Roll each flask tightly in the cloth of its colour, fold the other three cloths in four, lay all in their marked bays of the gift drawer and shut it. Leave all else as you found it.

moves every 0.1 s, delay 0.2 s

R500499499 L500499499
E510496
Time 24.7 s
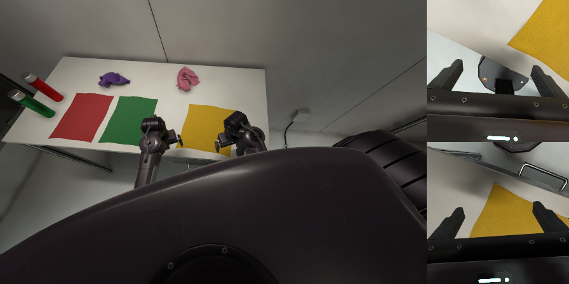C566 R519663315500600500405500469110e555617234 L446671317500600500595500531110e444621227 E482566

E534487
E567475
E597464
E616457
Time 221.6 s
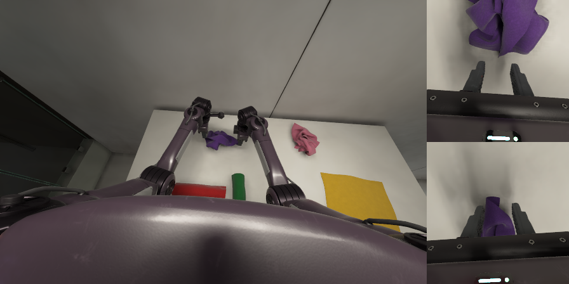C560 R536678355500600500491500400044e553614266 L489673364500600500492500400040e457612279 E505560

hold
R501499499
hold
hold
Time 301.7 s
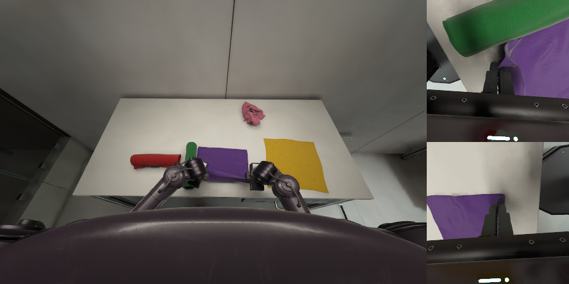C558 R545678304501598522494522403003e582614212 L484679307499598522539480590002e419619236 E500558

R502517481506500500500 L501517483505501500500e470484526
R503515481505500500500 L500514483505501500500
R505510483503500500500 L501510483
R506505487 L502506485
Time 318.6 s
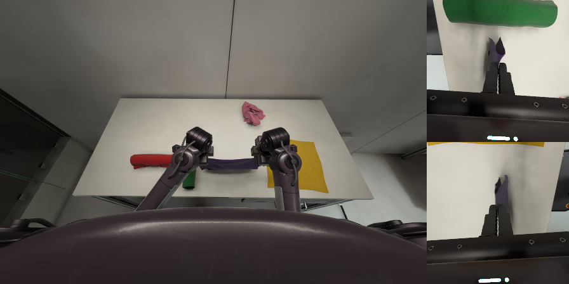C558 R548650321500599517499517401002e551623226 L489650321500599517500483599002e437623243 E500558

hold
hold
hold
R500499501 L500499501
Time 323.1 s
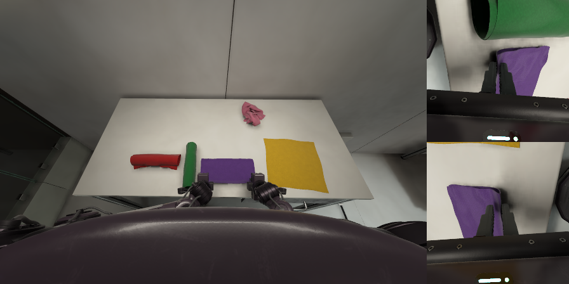C558 R549686306500588547499547412027e591607206 L489686306500588547500453588020e409614251 E500558

R499500493 L499499493
R499499492 L500500492
R500499492 L500499492
R500499492 L500499491
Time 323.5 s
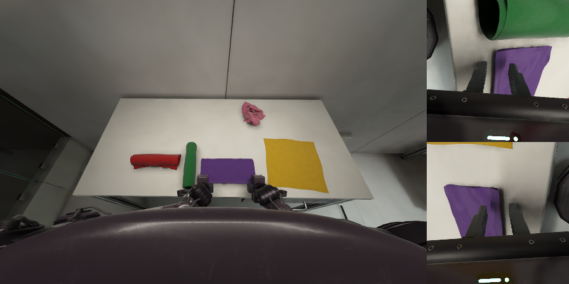C558 R549686303500588547500547412034e592606205 L489686304500588547500453588034e409614251 E500558

R499499492 L499499491
R499499492 L499499492
R500499492 L499499493
R500499493 L500500494
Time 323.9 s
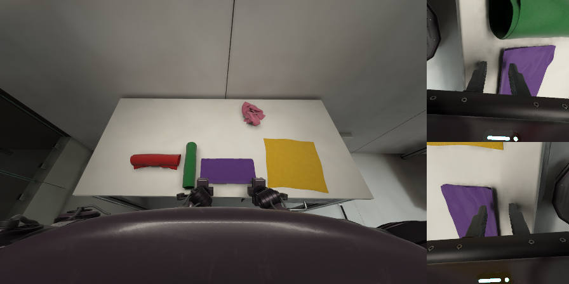C558 R549686300500588547499547412034e593604203 L489685301501588547500453588034e408613252 E500558

R499499495 L500499495
R499499497 L500499496
R500499498
R500499498
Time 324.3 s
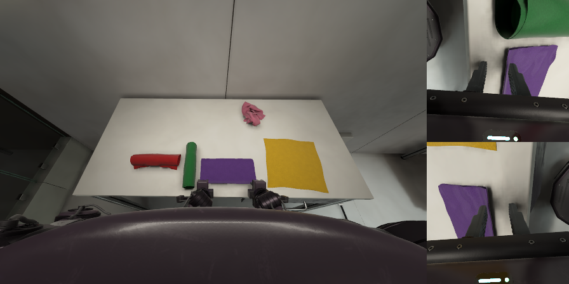C558 R549685298500588547500547412034e594603202 L489685299500588547500453588034e408613253 E500558

hold
hold
R499496500500502500516 L499497498
R499492500499503501500 L498493498
R498486500498506502500 L497486499
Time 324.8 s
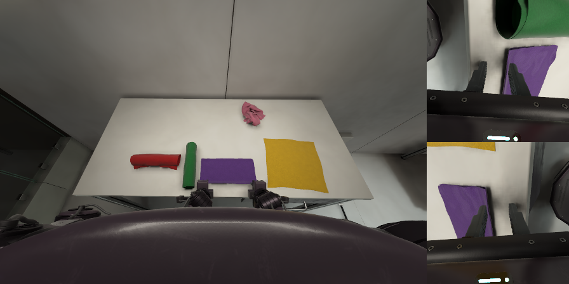C558 R549685298500588547499547412034e594603202 L489685299500588547500453588034e408613253 E500558

R498481500498508502500e492503496 L496480500
R497478500498511502500 L495476501
R496478501497514503500 L493475501500501501500
R495486502496516504500 L493479501500504502500
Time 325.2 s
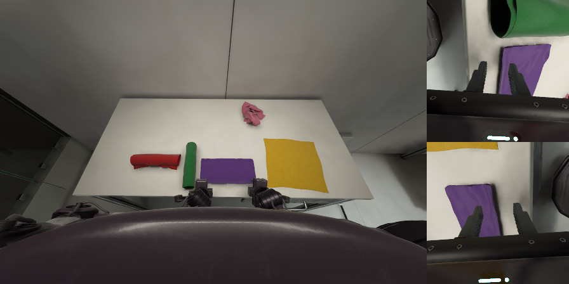C558 R548678299503589545489545411050e591604201 L488678299501588547500453588034e405610257 E500558

R495496503496516504500 L492485500499508504500
R494500503496516504500 L491488500499511505500
R493500503496516504500 L490489500499511505500
R493500504496515504500 L490489501498511505500
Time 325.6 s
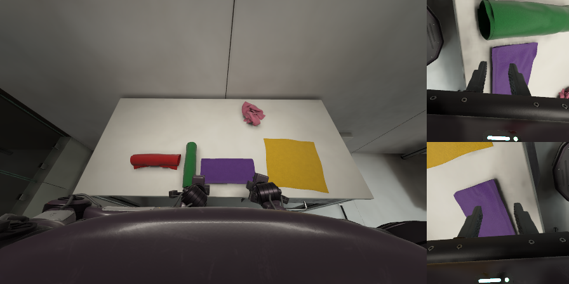C558 R546673300507592538465538415050e586609205 L484669299501589546510454588034e401606258 E500558

R493500505496515503500 L490490501498512505500
R492500505496516503500 L489491500499512505500
R492501506496516504500 L489491501499511505500
R490501507496516504500 L489491501499511505500
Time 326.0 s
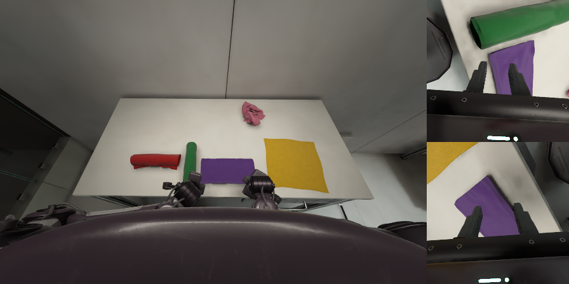C558 R543674302510595530443531424050e585615216 L480665300502590544529458586034e396605249 E500558

R489501507496515504500 L488492500499512505500
R490501508496515504500 L487493501498512505500
R488501508496516504500 L487493501498511506500
R488501509496516504500 L486494501499511506500
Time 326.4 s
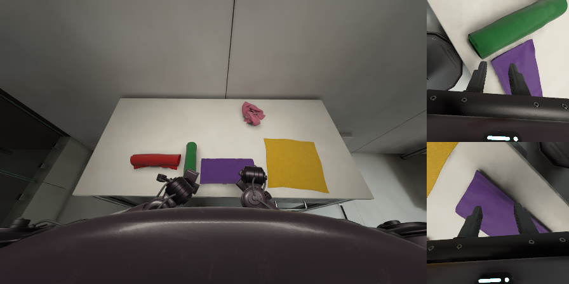C558 R538674305510597522424522438050e581618227 L475661301503591541548462579034e395605234 E500558

R487502510496516504500 L486494503499511505500
R486502510496515504500 L485495502499511505500
R486502510496515505500 L485495502499511505500
R486502511496516505500 L484496502499511505500
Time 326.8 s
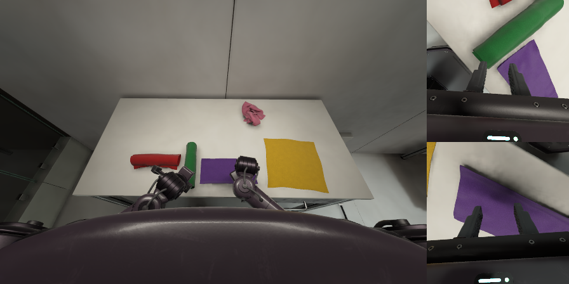C558 R533675310509599513410514458050e575621237 L468659302502592538564469570034e399607220 E500558

R485502512496516504500 L483497502499512506500
R485503513496515504500 L483497503499511506500
R485504513497514504500 L483498503499510505500
R486503511497513503500 L486499502499509504500
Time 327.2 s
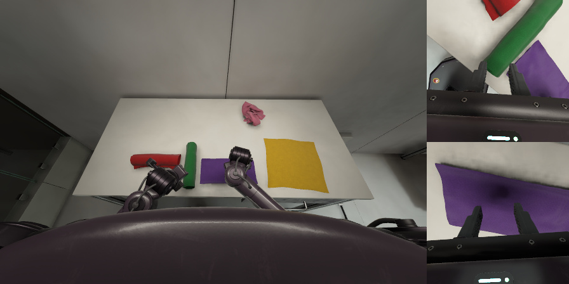C558 R526676316505600505402506481050e564623244 L461657303502593536578476558034e411609207 E500558

R489502508498510502500 L489499500499507504500
R493501505499507502500 L492499500499505503500
R496501503499504501500 L495499500
R499500501 L499499499500501501500
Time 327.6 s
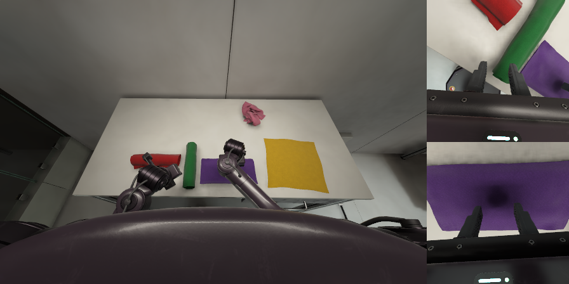C558 R520678321501600501400501498050e557623247 L455657304500594535586482548034e421610201 E500558

L500499499
hold
hold
hold
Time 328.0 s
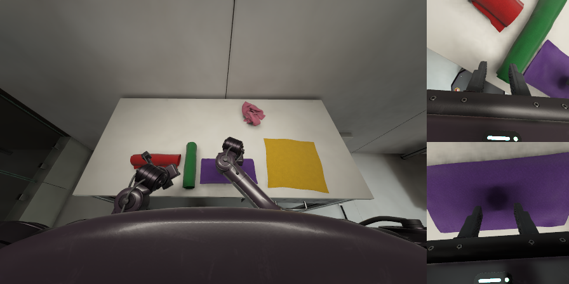C558 R519678321500600500400500501050e556623248 L454657304500594534587483546034e421610201 E500558

hold
L502499499
hold
hold
hold
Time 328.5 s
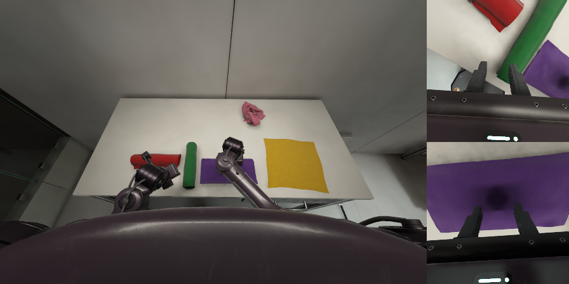C558 R519678321500600500400500500050e556623248 L454657304500594534587483546034e421610201 E500558

R501502499
R501505499
R501510499 L501500499
R501514499
R500515499
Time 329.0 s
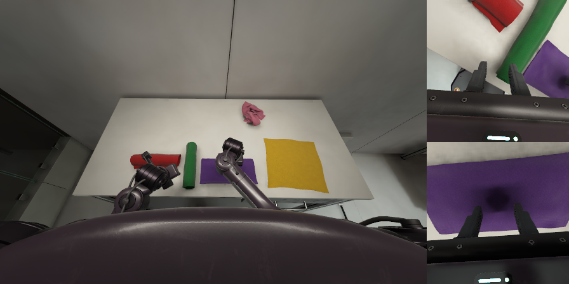C558 R520681321500600500400500500050e553623247 L454657304500594534587483546034e421610202 E500558

R500515499 L501499499
R501511499501500501500
R501507498e488498496
hold
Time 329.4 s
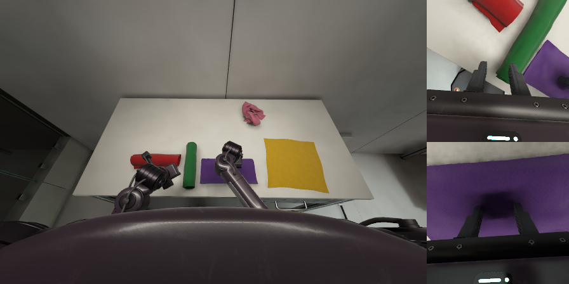C558 R520687321500600500400500500050e546623243 L454657304500594534587483546034e421610202 E500558

hold
hold
R501500500
R501502500
R501504499
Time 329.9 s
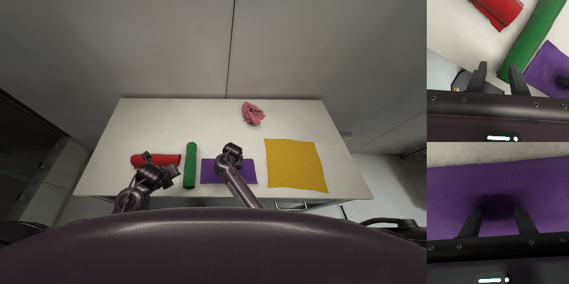C558 R519688321499600500400499500050e544622243 L454657304500594534587483546034e421610202 E500558

R501504498
R501504498
hold
hold
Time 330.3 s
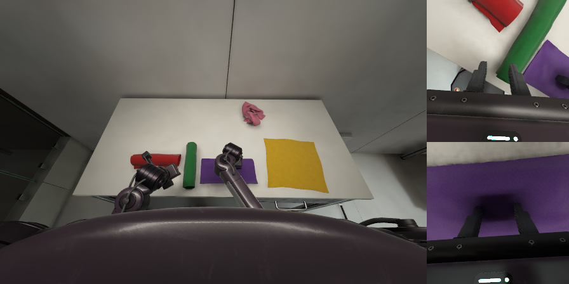C558 R520689322499600501400499501050e543622243 L454657305500594534587483546034e421610202 E500558

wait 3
R501504498500500500493
R501503498
hold
R501503498499500500504
R501503498499500500504
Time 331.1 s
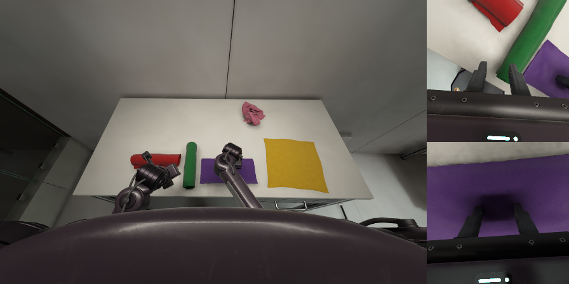C558 R520689322500600501400500501050e543622243 L454657305500594534587483546034e421610202 E500558

R501503498500500500504
hold
hold
R501503498500500500504
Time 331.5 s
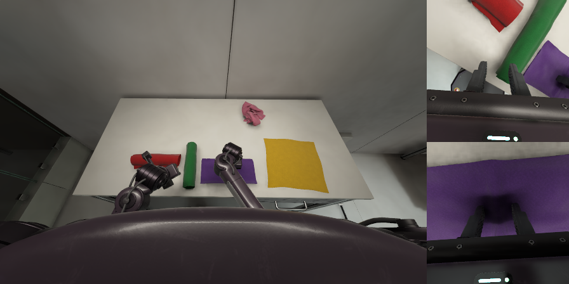C558 R519689322500600500400500501039e544622243 L454657305500594534587483546034e421610202 E500558

hold
R501504498500500500504
hold
R501503498499500500504
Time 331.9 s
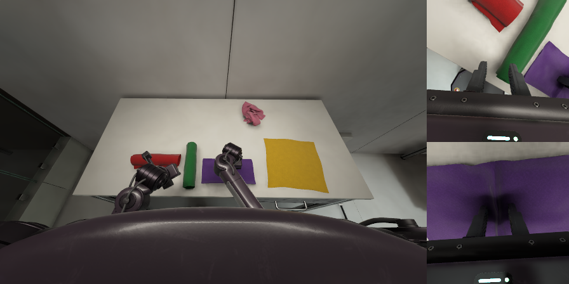C558 R519689322500600501400500501027e543622243 L454657305500594534587483546034e421610202 E500558

hold
R501503498500500500504
hold
R502503498500500500504
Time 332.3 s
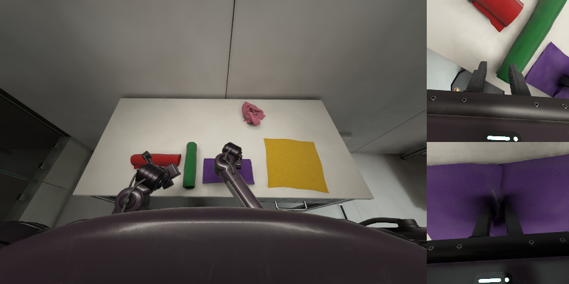C558 R519689322500600500400500501016e544622243 L454657305500594534587483546034e421610202 E500558

hold
R501504498500500500504
hold
R501503497499499500504
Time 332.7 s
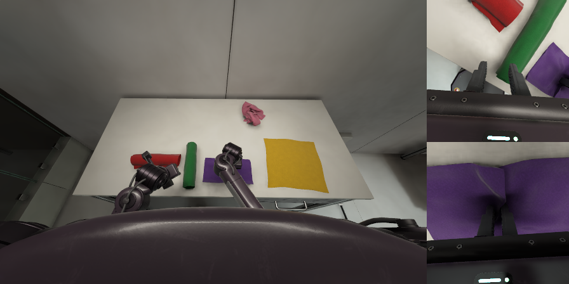C558 R519689322500600501400500501007e543622243 L454657305500594534587483546034e421610202 E500558

hold
R501503498500500500504
hold
hold
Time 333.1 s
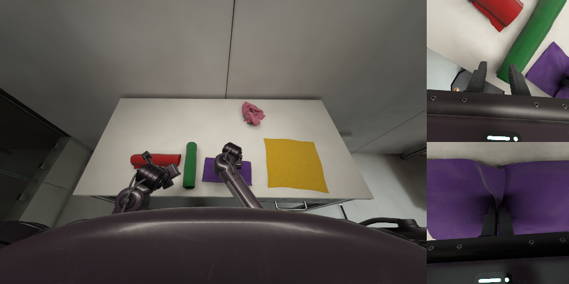C558 R519689322500600500400500501003e544622243 L454657305500594534587483546034e421610202 E500558

hold
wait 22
R501500499
Re509502498
Re513502495
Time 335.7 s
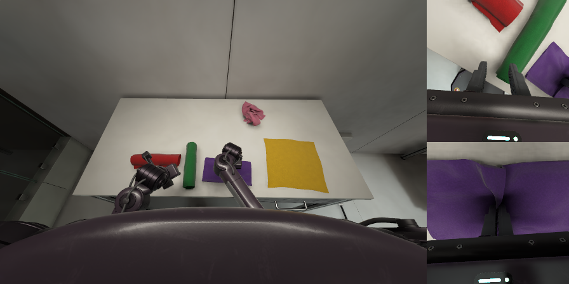C558 R519689322500600500400500501002e544622243 L454657305500594534587483546034e421610202 E500558

R501500499e512501494
Re509501494
Re508501494
R500500499500500501500e507501495
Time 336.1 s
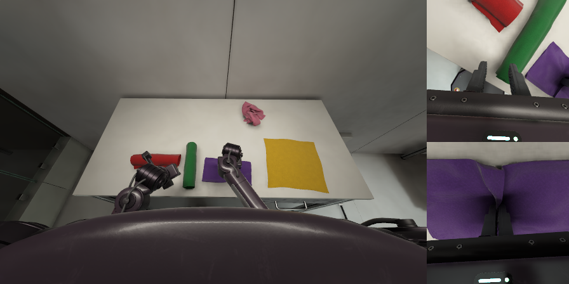C558 R519689322500600500400500501002e550623241 L454657304500594534587483546034e421610202 E500558

Re506501496
hold
R501500498
R501498497
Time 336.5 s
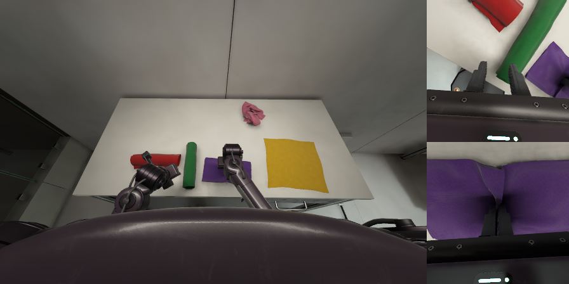C558 R519689322500600500400500501002e552623240 L454657304500594534587483546034e421610202 E500558

R500493498
R500488499
R500484500
R499482499
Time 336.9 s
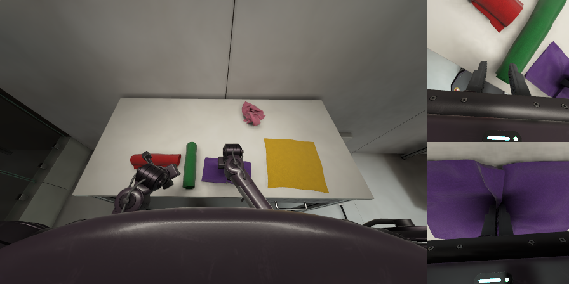C558 R519686321500600500400500501002e554623239 L454657304500594534587483546034e421610202 E500558

R498481499
R498482500
R497482500
R497483499
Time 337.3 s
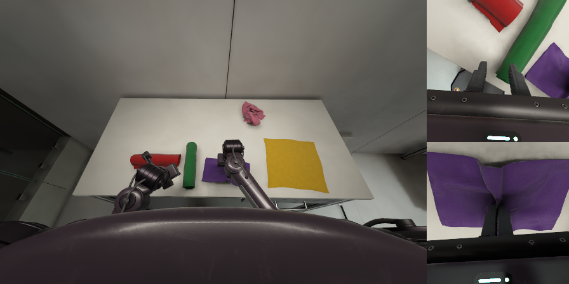C558 R518678321500600500400500501002e557623241 L454657304500594534587483546034e421610202 E500558

R498486499
R499490499e500500501
R499493500e498500499
hold
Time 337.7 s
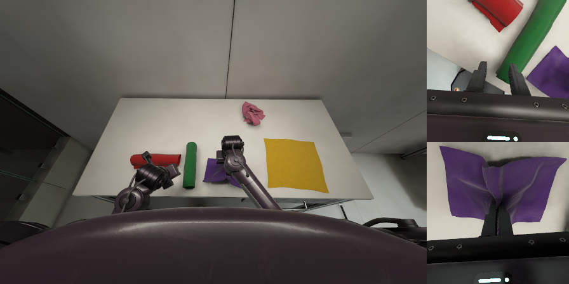C558 R517672321500600500400500501002e558623242 L454657304500594534587483546034e421610202 E500558

R500499499
hold
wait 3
Re496500497
hold
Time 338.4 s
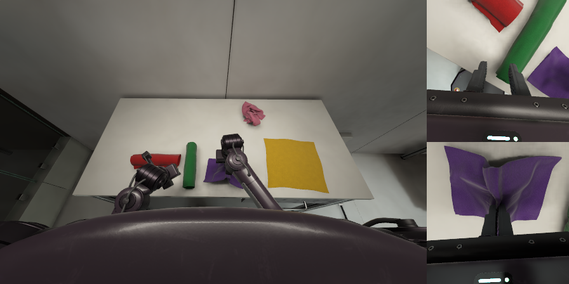C558 R517671322500600500400500501002e558623242 L454657304500594534587483546034e421610202 E500558

Re494500495
hold
R500499499e492500497
Re490500497
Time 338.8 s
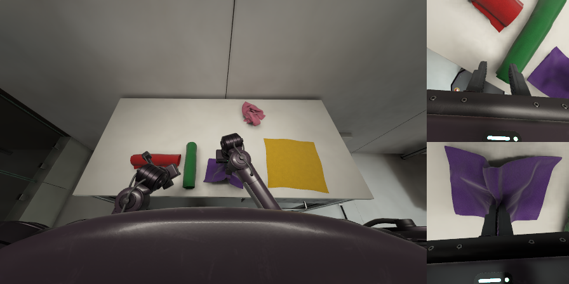C558 R517671322500600500400500501002e556623240 L454657304500594534587483546034e421610202 E500558

hold
R500497499
R501494499
R501491499
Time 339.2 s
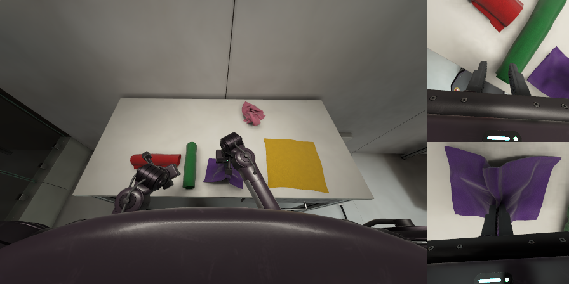C558 R517671322500600500400500501002e554623239 L454657304500594534587483546034e421610202 E500558

R500488499
R500484500
R500481500
R500481500
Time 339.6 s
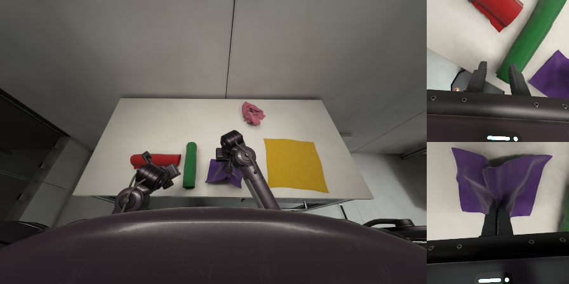C558 R517666322500600500400500501002e553623239 L454657304500594534587483546034e421610202 E500558

R500481500
R500481500
R499482500
R500485499
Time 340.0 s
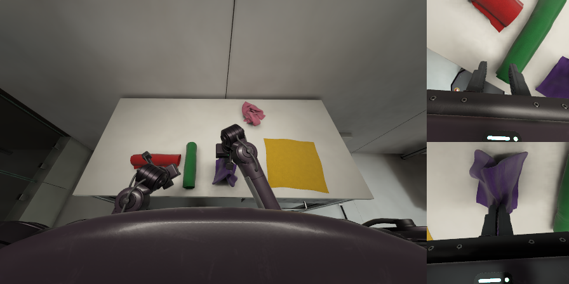C558 R516657322500600500400500501002e551623241 L454657304500594534587483546034e421610202 E500558

R500489499
R500493499
R501496499
hold
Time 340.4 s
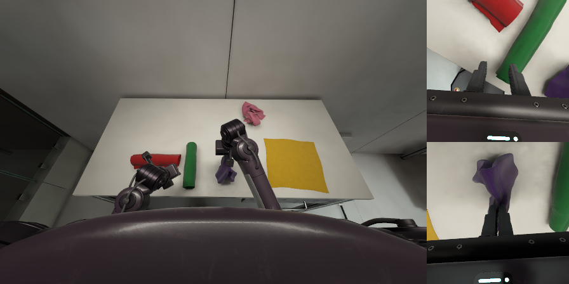C558 R516652322500600500400500501002e550623242 L454657304500594534587483546034e421610202 E500558

hold
hold
hold
hold
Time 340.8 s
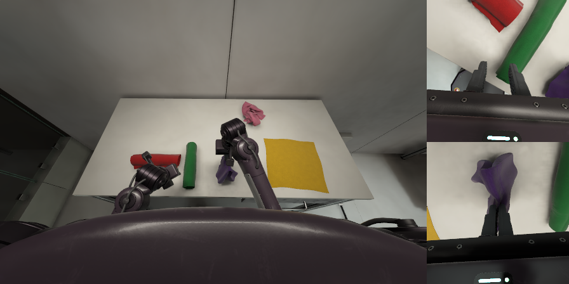C558 R516652322500600500400500501002e550623242 L454657304500594534587483546034e421610202 E500558

hold
hold
hold
hold
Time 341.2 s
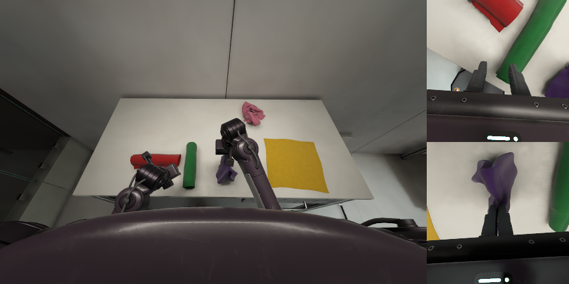C558 R516652322500600500400500501002e550623242 L454657304500594534587483546034e421610202 E500558

hold
hold
hold
hold
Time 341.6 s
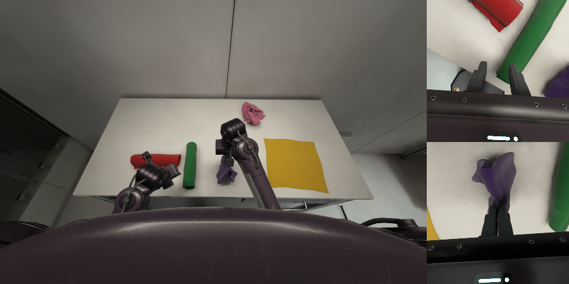C558 R516652322500600500400500501002e550623242 L454657304500594534587483546034e421610202 E500558

hold
R500499499500501500500
R501498500500503500500
R501497501501506500500
R501496502501510500500
R502495503501513499500
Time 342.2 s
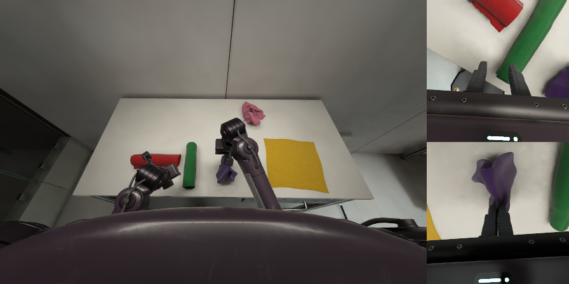C558 R516652323500600500400500506002e551623243 L454657304500594534587483546034e421610202 E500558

R502494504502515499500e502500506
R501494504502517500500
R500495504502518500500
R501496505502518500500
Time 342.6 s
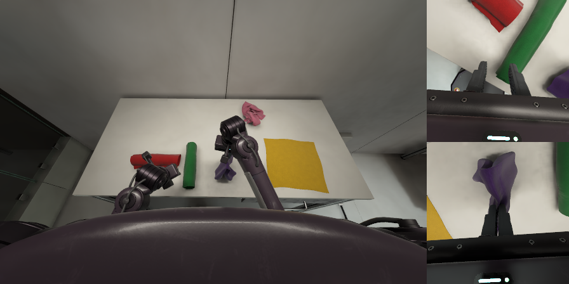C558 R517649325501600503404500528002e552623245 L454657304500594534587483546034e421610202 E500558

R502497505502518500500
R501498504502517501500
R500499505502517502500
R499500506503517503500
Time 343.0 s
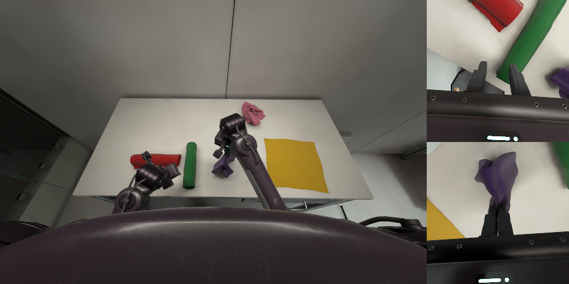C558 R517648327502600505415499553002e555623248 L454657304500594534587483546034e421610202 E500558

R499500505503517503500
R499499505503517502500
R498499506503517502500
R498499506503517503500
